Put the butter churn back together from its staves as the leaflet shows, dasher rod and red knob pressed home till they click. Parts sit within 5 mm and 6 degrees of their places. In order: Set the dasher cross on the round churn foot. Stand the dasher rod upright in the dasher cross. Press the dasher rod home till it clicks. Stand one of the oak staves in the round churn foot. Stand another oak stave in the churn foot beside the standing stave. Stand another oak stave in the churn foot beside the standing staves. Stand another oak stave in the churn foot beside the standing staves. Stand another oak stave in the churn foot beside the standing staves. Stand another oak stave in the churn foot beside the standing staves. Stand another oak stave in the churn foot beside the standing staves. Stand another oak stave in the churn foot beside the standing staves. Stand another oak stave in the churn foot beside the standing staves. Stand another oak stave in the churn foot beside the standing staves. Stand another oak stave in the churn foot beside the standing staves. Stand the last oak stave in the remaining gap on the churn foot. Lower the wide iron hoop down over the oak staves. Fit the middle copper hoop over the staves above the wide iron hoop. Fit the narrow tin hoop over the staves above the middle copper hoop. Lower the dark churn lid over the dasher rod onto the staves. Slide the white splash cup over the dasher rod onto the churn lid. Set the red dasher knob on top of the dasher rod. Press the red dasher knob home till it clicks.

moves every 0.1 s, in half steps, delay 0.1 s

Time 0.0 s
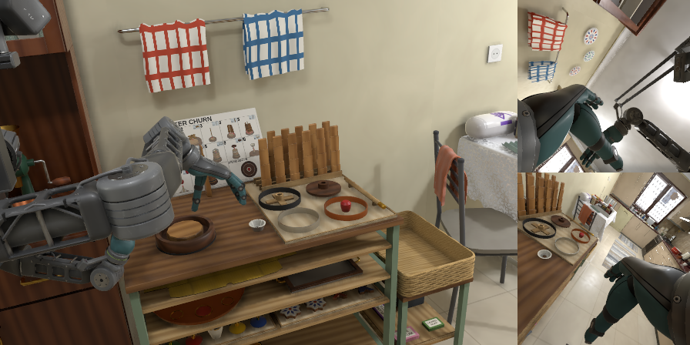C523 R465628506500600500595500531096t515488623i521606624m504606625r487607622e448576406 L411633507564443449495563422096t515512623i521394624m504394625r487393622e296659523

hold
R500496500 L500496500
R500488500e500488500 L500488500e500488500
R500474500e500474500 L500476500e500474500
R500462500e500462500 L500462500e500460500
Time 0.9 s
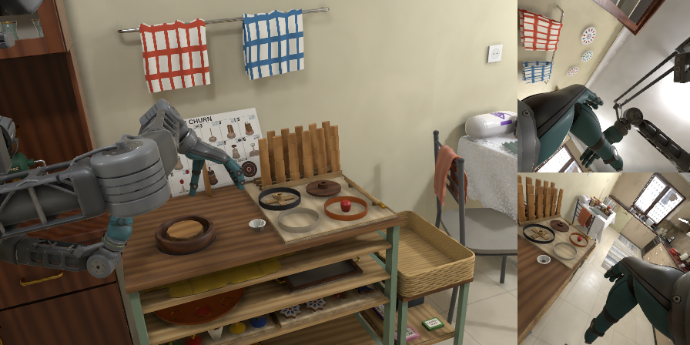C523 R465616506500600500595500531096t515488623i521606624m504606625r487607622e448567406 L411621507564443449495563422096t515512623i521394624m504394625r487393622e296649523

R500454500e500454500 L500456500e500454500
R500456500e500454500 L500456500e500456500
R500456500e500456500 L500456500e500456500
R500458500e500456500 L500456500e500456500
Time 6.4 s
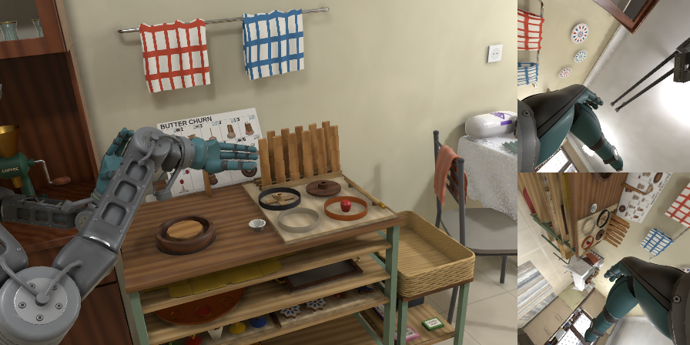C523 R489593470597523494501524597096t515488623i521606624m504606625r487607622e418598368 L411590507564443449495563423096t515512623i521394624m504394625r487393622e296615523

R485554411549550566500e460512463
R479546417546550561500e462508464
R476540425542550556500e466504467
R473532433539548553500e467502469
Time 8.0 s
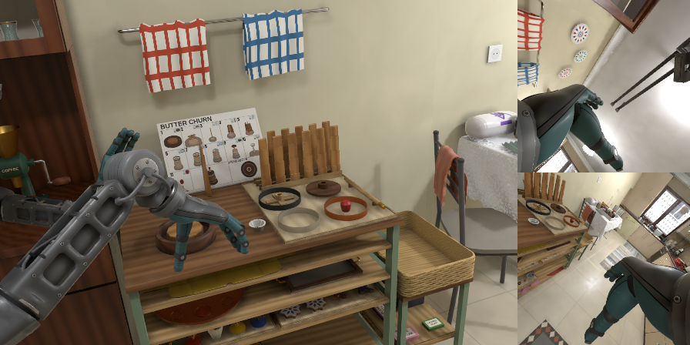C523 R469616427503600499586498550096t515488623i521606624m504606625r487607622e396600347 L411590507564443449495563422096t515512623i521394624m504394625r487393622e296615523

hold
R500500500
hold
hold
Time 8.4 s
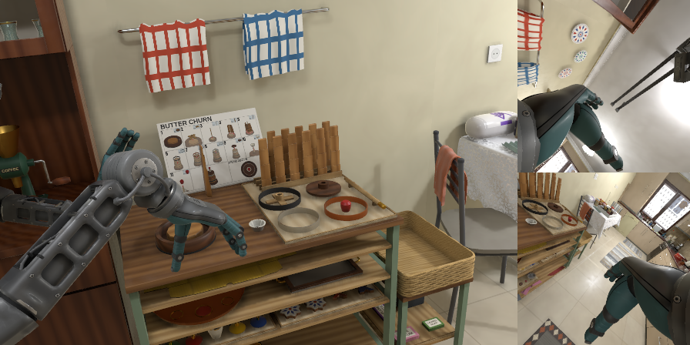C523 R468616427500600500588500547096t515488623i521606624m504606625r487607622e396599347 L411590507564443449495563422096t515512623i521394624m504394625r487393622e296615523

L510504493507498512500
L521510484518494527500
L535514476527490543500
L545518469534488553500
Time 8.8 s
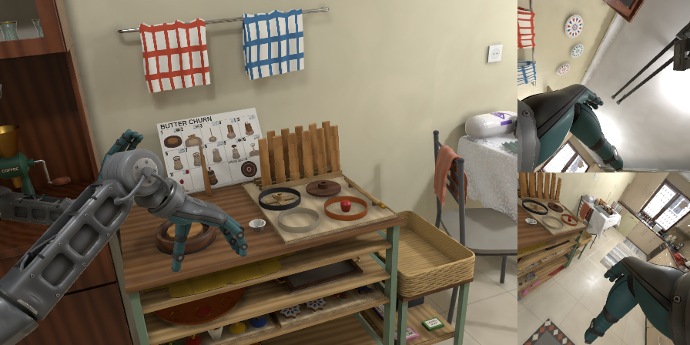C523 R468616427500600500588500547096t515488623i521606624m504606625r487607622e396599347 L414592505572455447489568428096t515512623i521394624m504394625r487393622e295615524

L550518465536488558500
L550518465537488560500
L548516466534488557500
L548516466533490555500
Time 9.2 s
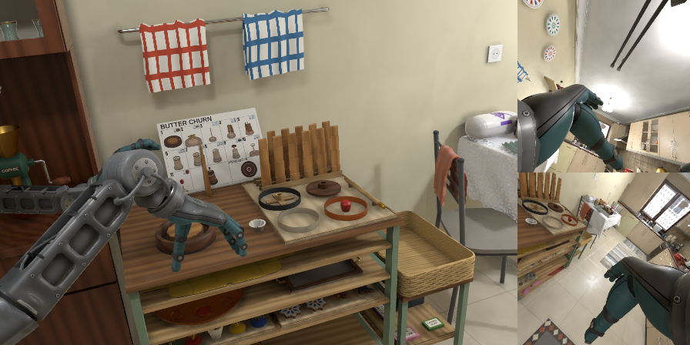C523 R468616427500600500588500547096t515488623i521606624m504606625r487607622e396599347 L425597498585500448466576444096t515512623i521394624m504394625r487393622e289612522

L548516466530490553500
L548514466527490552500
L547514468525490552500
L546512475525492552500e563520424
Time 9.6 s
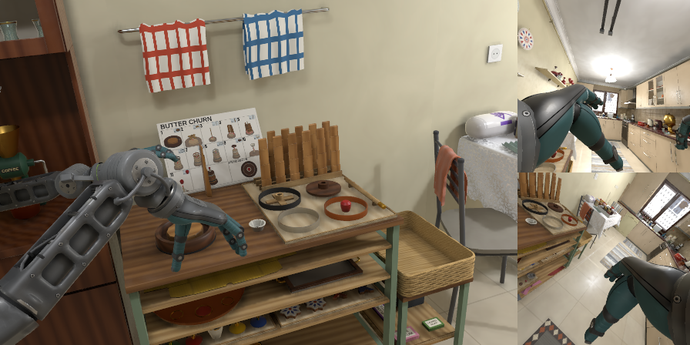C523 R468616427500600500588500547096t515488623i521606624m504606625r487607622e396599347 L434602492581541459443569455096t515512623i521394624m504394625r487393622e292614511

L546514484525492552500e578524448
L542516492523490553500e594528476
L540518498522490551500e608528503
L540518507521490552500e622526525
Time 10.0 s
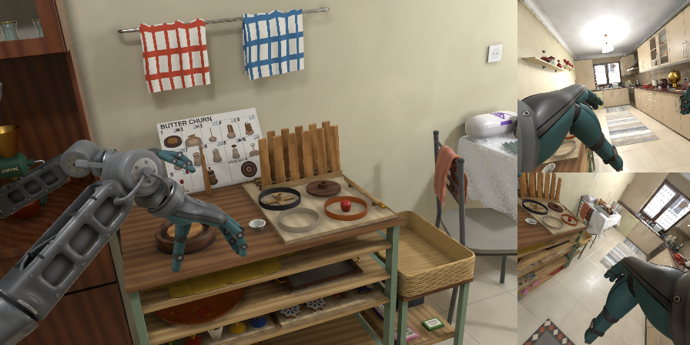C523 R468616427500600500588500547096t515488623i521606624m504606625r487607622e396600347 L442607490563573473424551461096t515512623i521394624m504394625r487393622e307618499

L538518516521490554500e634518537
L537520525520490557500e643506547
L537522534519490559500e651494561
L534524542519490559500e649478572
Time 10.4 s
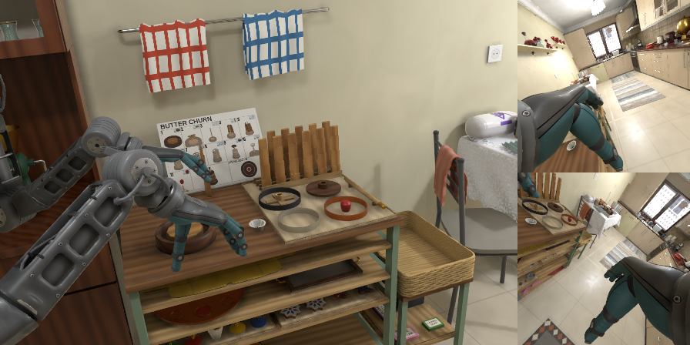C523 R468615427500600500588500547096t515488623i521606624m504606625r487607622e396600347 L448611493537592487413529460096t515512623i521394624m504394625r487393622e333622506

L528520540516490552500e622472564
L521516532513492540500e589470548
L510508518508496523500e548480525
Le516492511
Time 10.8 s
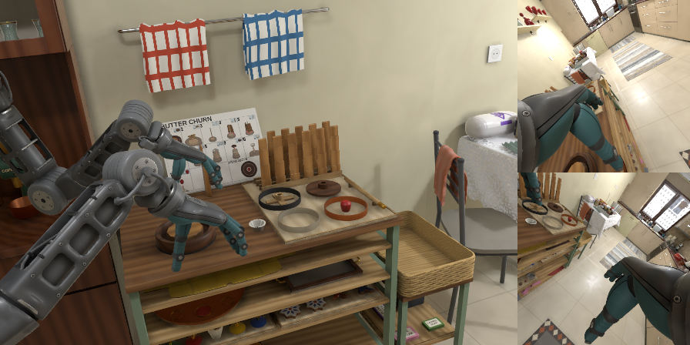C523 R468615427500600500588500547096t515488623i521606624m504606625r487607622e396600347 L453615501504600499410503456096t515512623i521394624m504394625r487393622e358617518

hold
hold
hold
B501500501
B502500503
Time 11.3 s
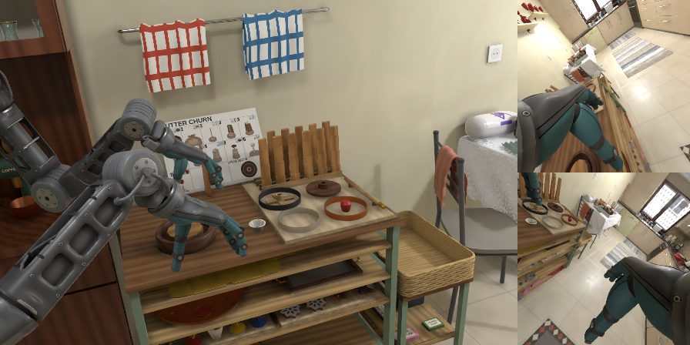C523 R468616427500600500588500547096t515488623i521606624m504606625r487607622e396599347 L453616502500600500410500456096t515512623i521394624m504394625r487393622e360616519

B504500507
B507500511
B510500514
B512500518
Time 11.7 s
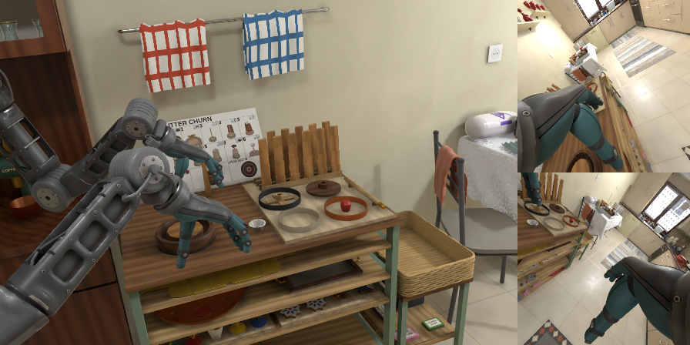C523 R470616429500600500587500549096t515488623i521606624m504606625r487607622e399599348 L453616504500600500411500454096t515512623i521394624m504394625r487393622e360616520

B514500522
B517499526
B521498529
B524498532
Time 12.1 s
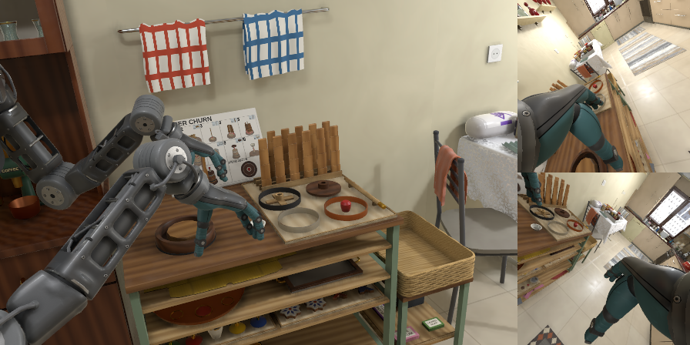C523 R477616440500600500584500555096t515488623i521606624m504606625r487607622e410599354 L456616514500600500415500448096t515512623i521394624m504394625r487393622e361616523

B527498535
B530497539
B533495542
B536494545
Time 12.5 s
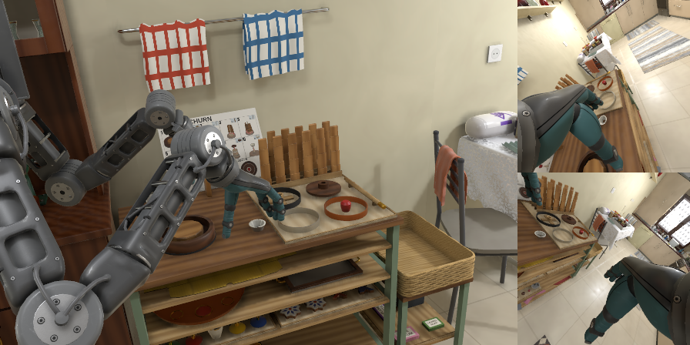C523 R489616458500600500578500563096t515488623i521606624m504606625r487607622e430599364 L460616529500600500420500440096t515512623i521394624m504394625r487393622e365616527

B540492548
B543490551
B546487554
B549484556
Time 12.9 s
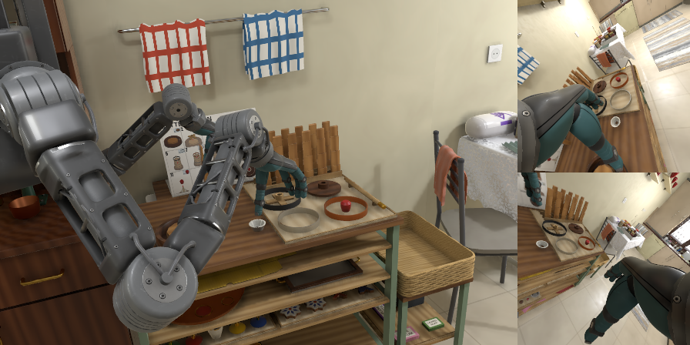C523 R504616481500600500568500573096t515488623i521606624m504606625r487607622e457599380 L465616547500600500429500429096t515512623i521394624m504394625r487393622e370616533

B552481558
B555478560
B557475563
B559470565
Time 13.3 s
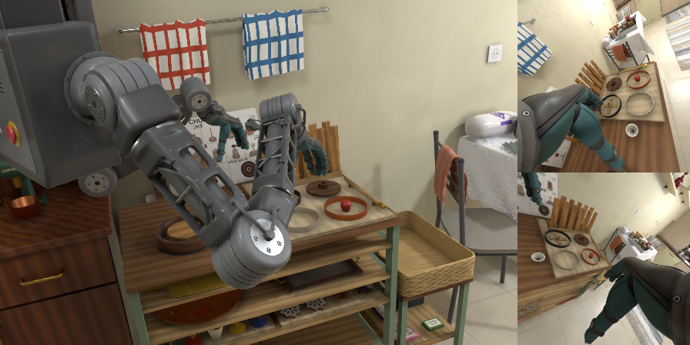C523 R521616510500600500555500583096t515488623i521606624m504606625r487607622e490599402 L472616569500600500442500419096t515512623i521394624m504394625r487393622e380616539

B560466566
B561462567
L501500502500500500500 B561458568
B560453570
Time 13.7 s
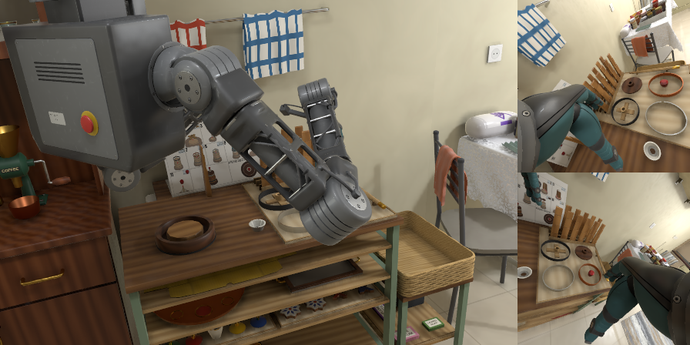C523 R538616542500600500539500592096t515488623i521606624m504606625r487607622e527599430 L479616590500600500458500409096t515512623i521394624m504394625r487393622e394616544

B560450571
B559446571
B556442572
B553438572
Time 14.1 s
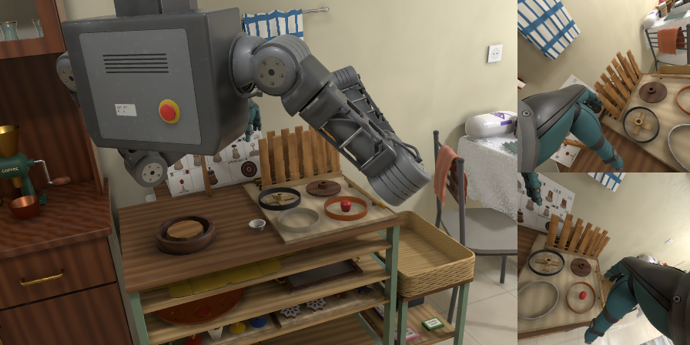C523 R554615574500600500520500598096t515488623i521606624m504606625r487607622e565599463 L486616610500600500477500403096t515512623i521394624m504394625r487393622e411616548

B550436572
B547434572
B543432572
B539430572
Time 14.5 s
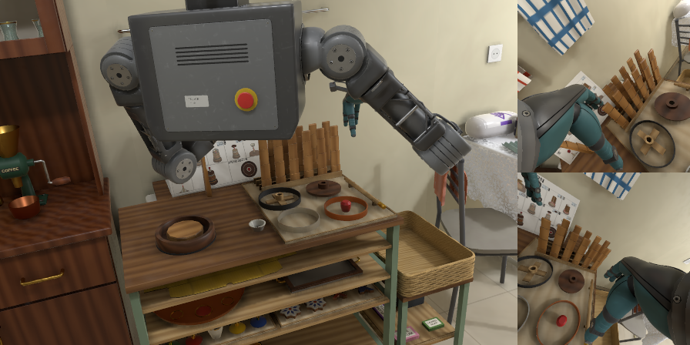C523 R565615600500600500502500600096t515488623i521606624m504606625r487607622e599599498 L491616623500600500495500400096t515512623i521394624m504394625r487393622e431616550

B535430571
B531430570
B526431568
B522432567
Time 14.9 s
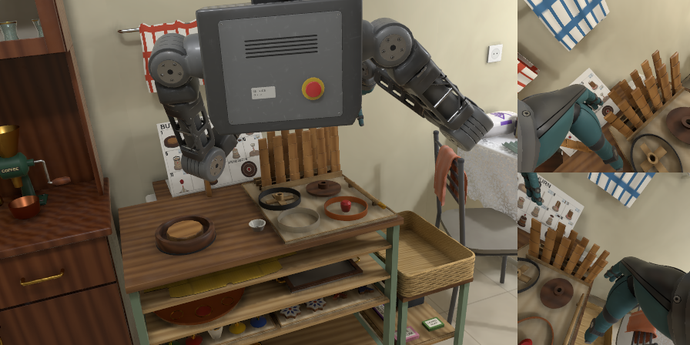C523 R573615625501600500482500598096t515488623i521606624m504606625r487607622e627599532 L497616633500600500515500401096t515512623i521394624m504394625r487393622e452616550

B518434566
B514435565
B510438562
B507441560
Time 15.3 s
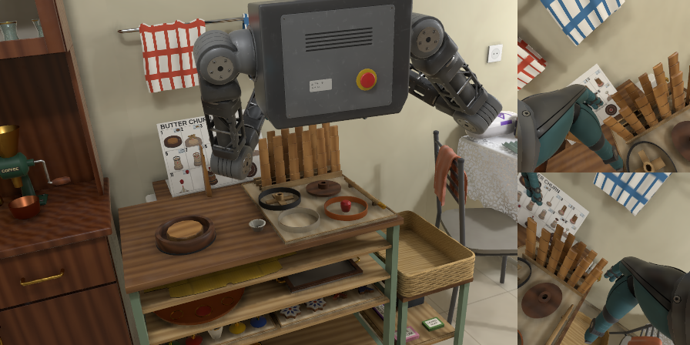C523 R577615644500600500464500593096t515488623i521606624m504606625r487607622e647599562 L500616638500600500533500406096t515512623i521394624m504394625r487393622e472616547

B505445558
B502449556
L500500500 B500452554
B498456551
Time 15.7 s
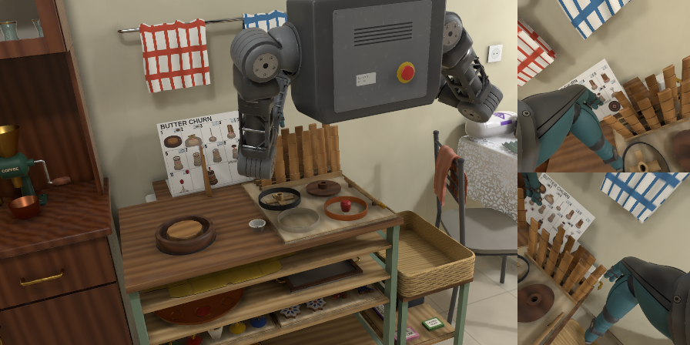C523 R578615656500600500449500586096t515488623i521606624m504606625r487607622e660599588 L503616638500600500548500412096t515512623i521394624m504394625r487393622e490616543

B497459548
B496463545
B495467542
B494471539
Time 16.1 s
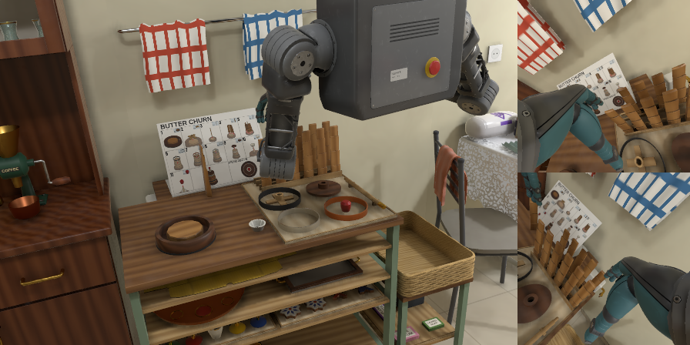C523 R575616664500600500436500577096t515488623i521606624m504606625r487607622e667599607 L504616634500600500561500421096t515512623i521394624m504394625r487393622e504616539

B494474536
B495477532
B495480529
B495483525
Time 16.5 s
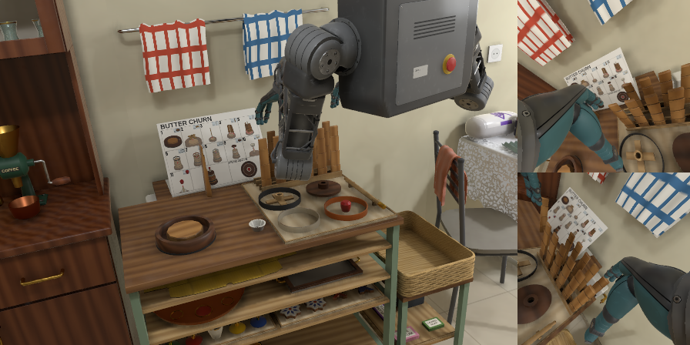C523 R572616666500600500429500570096t515488623i521606624m504606625r487607622e669599619 L505616630500600500569500427096t515512623i521394624m504394625r487393622e515616536

B495486522
B496488518
B497491514
B498493510
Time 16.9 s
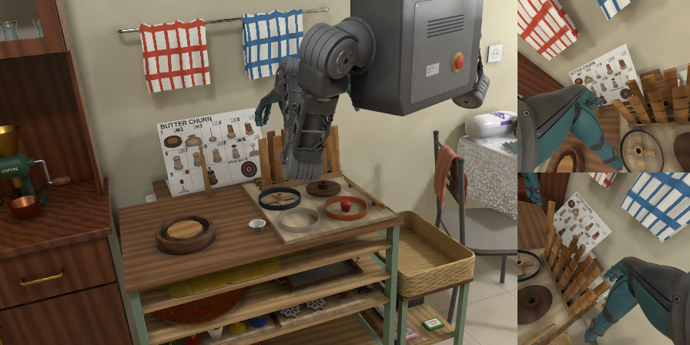C523 R570616667500600500425500566096t515488623i521606624m504606625r487607622e670599626 L505616626500600500573500432096t515512623i521394624m504394625r487393622e521616533

B499496507
hold
hold
hold
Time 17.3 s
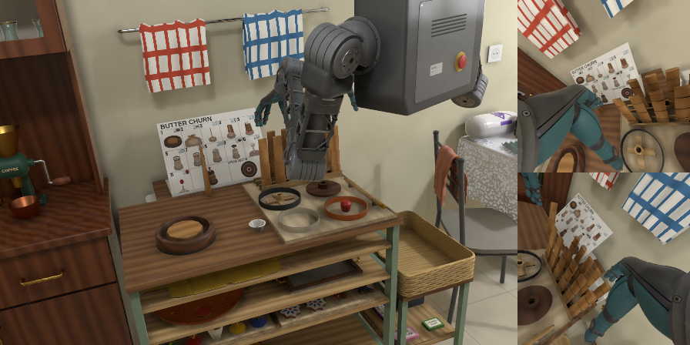C523 R569615667500600500424500565096t515488623i521606624m504606625r487607622e669599629 L505616625500600500574500433096t515512623i521394624m504394625r487393622e523616532

hold
hold
Lr500501500
Li501500500m501500500r500518501
Li502500500r501548490
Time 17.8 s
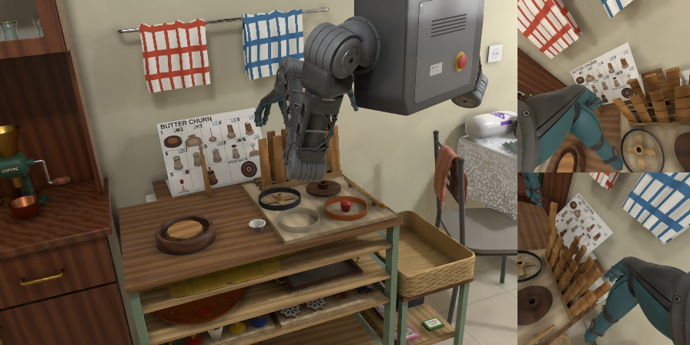C523 R569616667500600500424500565096t515488623i521606624m504606625r487607622e669599629 L504616625500600500574500433096t515512623i521394624m504394625r488395622e523616532

Li502500500m502500500r502561461
Lr502542450
Li501500500
Lr501502482
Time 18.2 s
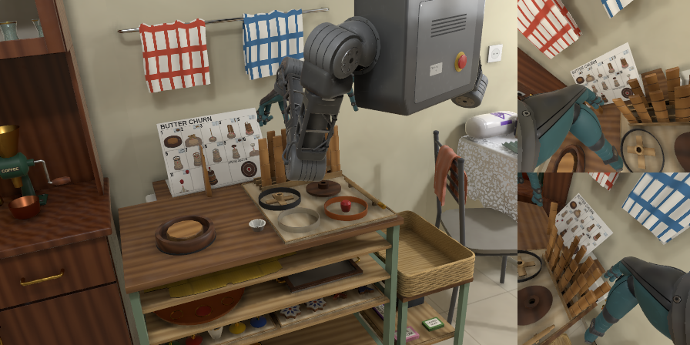C523 R569616667500600500424500565096t515488623i521606624m504606625r487607622e669599629 L505616625500600500574500433096t515512623i523394624m506394625r490459578e523616532

Lr500500492
L500502500t500496501i500506501m500505500
L500524500t500488501i500515501m500512500r500500498e480500485
L502552499t500488501i500514501m500512500e458500468
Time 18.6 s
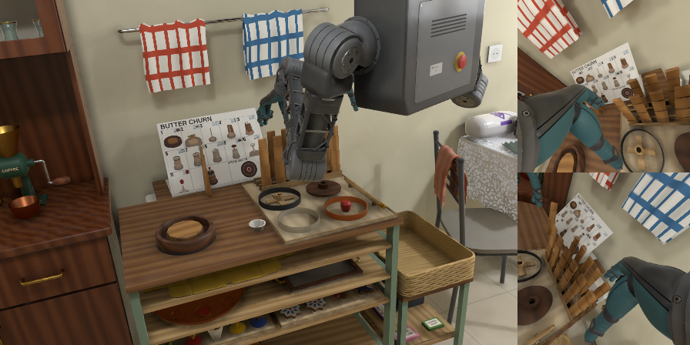C523 R569616667500600500424500565096t515488623i521606624m504606625r487607622e669599629 L505616625500600500574500433096t515510624i524399625m506397625r490460567e523616532

L501586497t500487500i500511500m500512500e434496455
L501610497t500488500i500511500m500512500e426490451
L500628496499498498500t500487500i500510500m500512500e453494453
L503634497t500495500i500501500m500502500e489504461
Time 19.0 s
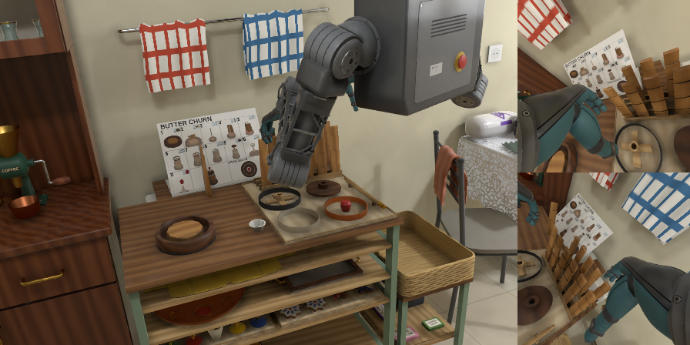C523 R569616667500600500424500565096t515488623i521606624m504606625r487607622e669599629 L505634625499600500574500433062t515492624i524416626m506414625r490460566e511615525

L507632497t501484499i499506500m500507499r500500498e513512470
L505622498t500499500i500502500m500502500r501500500e516512478
L502598499t501485498i500510499m500510499r500500499
L502572499t499504500i501499499m500501500r500500501
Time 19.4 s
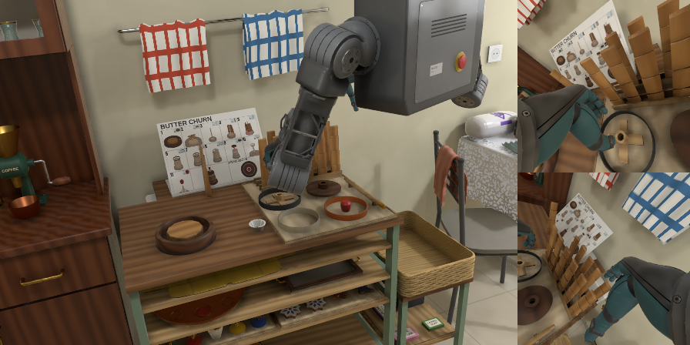C523 R569616667500600500424500565096t515488623i521606624m504606625r487607622e669600629 L506660625500600499574499433046t516482624i523422626m506420625r490460565e511617519

L502538499t499505500i500498500
hold
hold
hold
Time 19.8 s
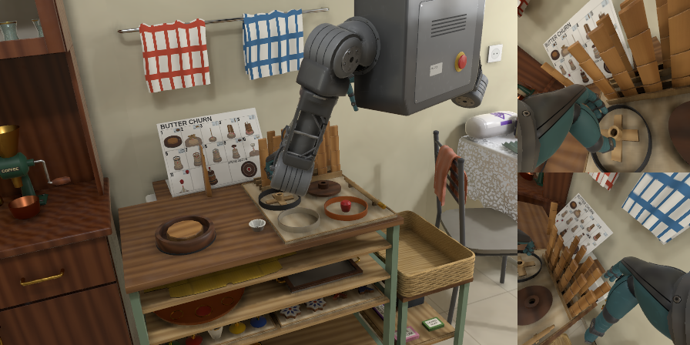C523 R569615667500600500424500565096t515488623i521606624m504606625r487607622e669599629 L506667625500600500574500433048t515485624i524421625m506421625r490460566e513617518

L500500500
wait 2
L491526500
L483552496
L482564495
L489560496
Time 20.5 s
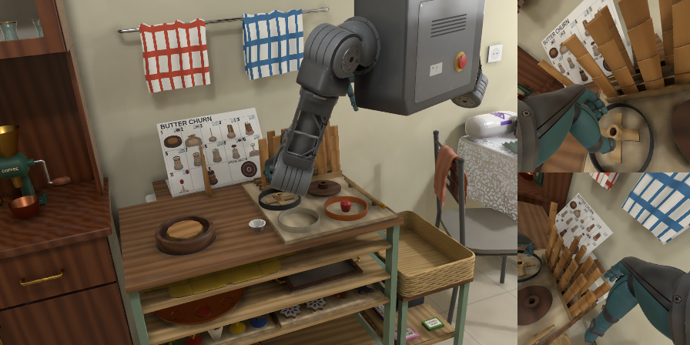C523 R569616667500600500424500565096t515488623i521606624m504606625r487607622e669599629 L505670625500600500574500433049t515486624i523421625m506421625r490460566e513618518

L497550499
L500538500
L500520500
L500506500
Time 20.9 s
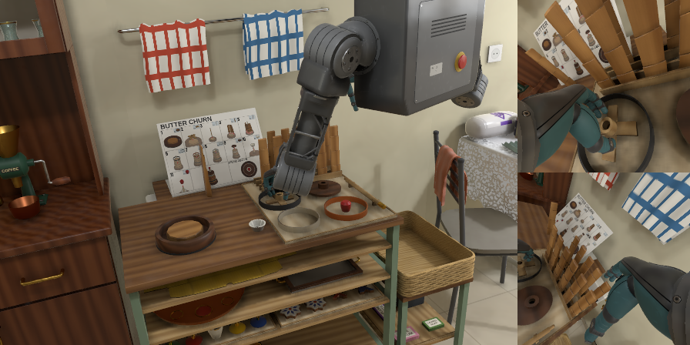C523 R569616667500600500424500565096t515488623i521606624m504606625r487607622e669599629 L503681624500600499574500433049t515486624i523421625m506421625r490460566e514618518

hold
Li501498500
hold
Lt500494500i500505500m500504500
Lt500495500i500505500
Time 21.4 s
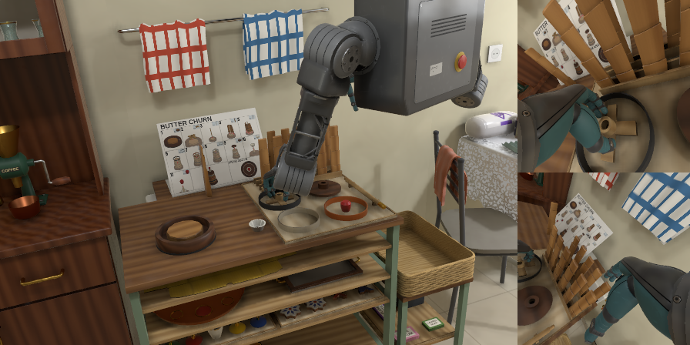C523 R569616667500600500424500565096t515488623i521606624m504606625r487607622e669599629 L503683625500600500574500433049t515486624i524422625m506421625r490460566e515618518

Lt500495500m500504500
Lt500496500i500505500m500504500
Li500505500m500504500
Lt500497500i500505500m500504500
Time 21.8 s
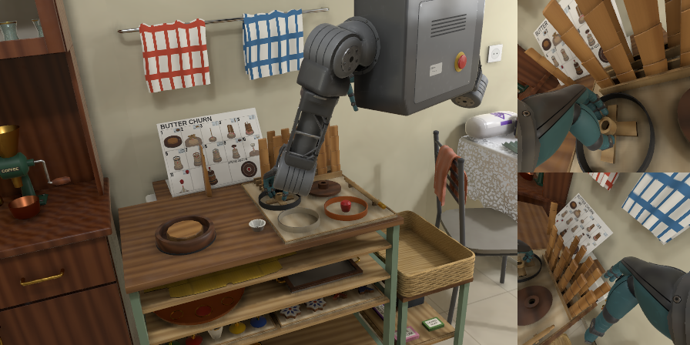C523 R569615667500600500424500565096t515488623i521606624m504606625r487607622e669599629 L502683625500600500574500433038t515479624i524426625m506427625r490460566e515618518

Lt500496500i500505500m500504500
Li500505500m500504500
Lt500501500i500506500m500504501
Li500506500m500504501
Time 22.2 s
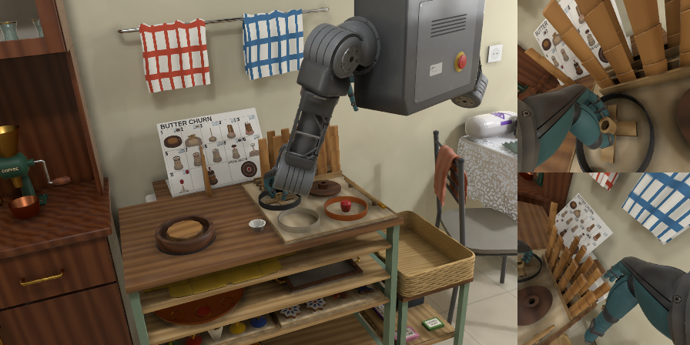C523 R569616667500600500424500565096t515488623i521606624m504606625r487607622e669599629 L502682625500600500574500433031t515478624i524430626m506432625r490460566e515618518

Li500506500m500505500
Li499507500m500506500
Li499507500m500506500
Li500508499m500505500
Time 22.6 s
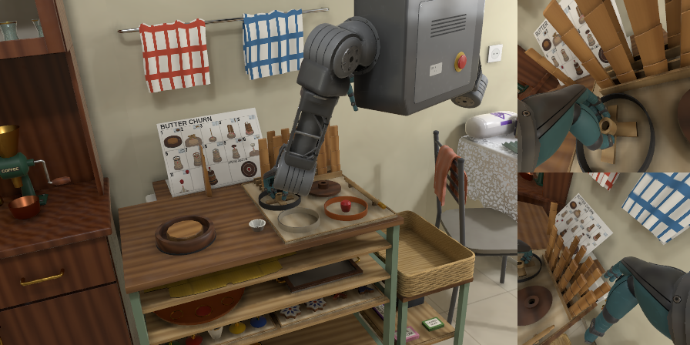C523 R569615667500600500424500565096t515488623i521606624m504606625r487607622e669599629 L502682625500600500574501433027t515479624i524436626m506439626r490460566e515618518

Li500508499
Lt501496500i500504499m500502499
Lt501487498i499506498m500504498r500500498
Lt502480496i498508497m500507497r500500497
L503492497t502479495i498511496m500508496r500500497
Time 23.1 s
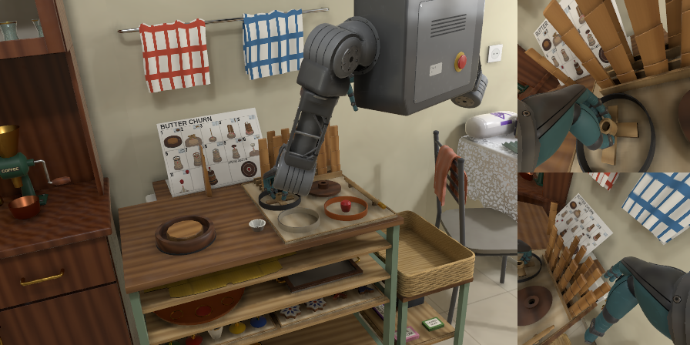C523 R569615667500600500424500565096t515488623i521606624m504606625r487607622e669599629 L502682625500600500574500433023t515479625i525440626m506442625r490460565e515618518

L500468496t502479495i497513496m499509496r500500497e486496493
L484450489500498500500m499509496r500500497
L461448476500496500500t502483496i497512496m500507497r500500497
L435464456500494500500t502485497i498510497m500505498r500500497
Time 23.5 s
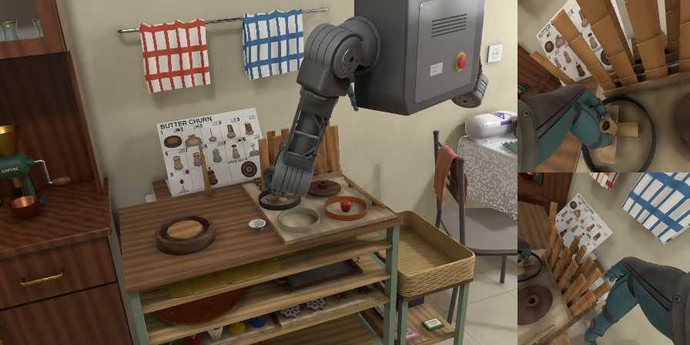C523 R569615667500600500424500565096t515488623i521606624m504606625r487607622e670599629 L502677624500600500575500433020t515477624i524440626m506443625r490460561e512617517

L412480438500494500500r500499497
L394488428500494500500
L388492423499492498500r500499498e448474431
L387492421500492500500e447470434
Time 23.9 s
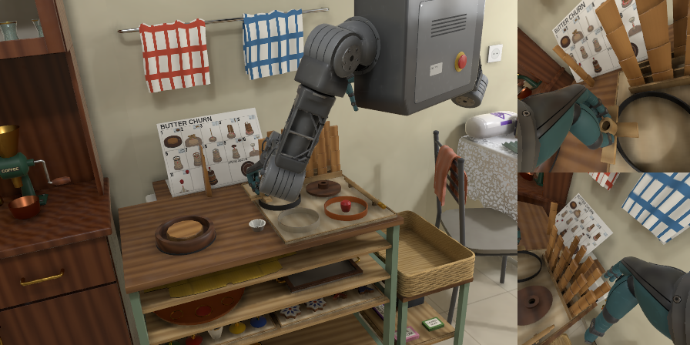C523 R569615667500600500424500565096t515488623i521606624m504606625r487607622e670599629 L485672613500600500577500436021t515477625i524440626m506443625r490459558e505615506

L385492422500492500500e452468436
L387494421500492500500i498511496r500498499e458466440
L387494421500490500500e461462445
L387494421500492500500
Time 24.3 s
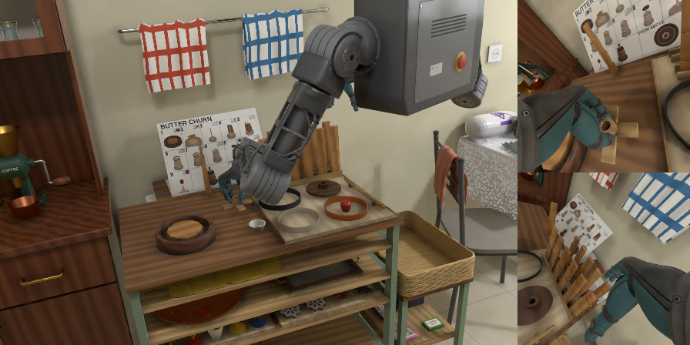C523 R569616667500600500424500565096t515488623i521606624m504606625r487607622e670599629 L462670597500600500580500441021t515477625i524440626m506443625r490458556e495609493

L387494421500492500500
L388496423500492500500
L394496427500492500500t501483496
L409496437500492500500i498511496
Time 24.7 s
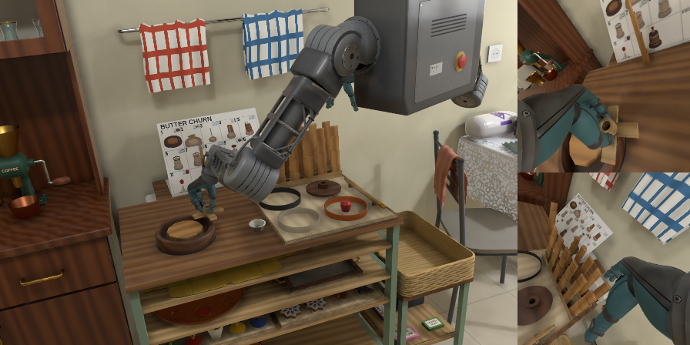C523 R569616667500600500424500565096t515488623i521606624m504606625r487607622e670599629 L442669583500600500583500445021t515478625i524440626m506443625r490457556e488601483

L431498452t502482496i498512496m500506498
L459500470t503481495
L481500486
hold
